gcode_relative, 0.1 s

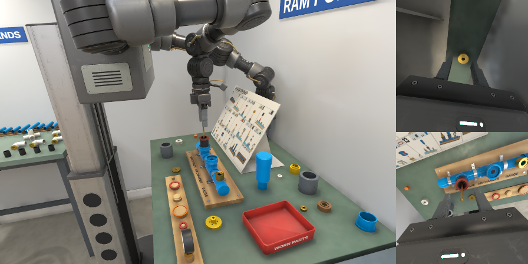R 311 52 197, 0 0 -100, 5 -100 0, 54. L 636 231 39, 0 0 -100, 100 10 -1, 44. Base. Camera 216 -767 491, 8 92 -38, 99 -11 -6

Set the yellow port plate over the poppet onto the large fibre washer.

T1 G91 G1 X-0.2 Y-13.0 Z8.4 A-0.3 B0.1 C0.0 S33.2
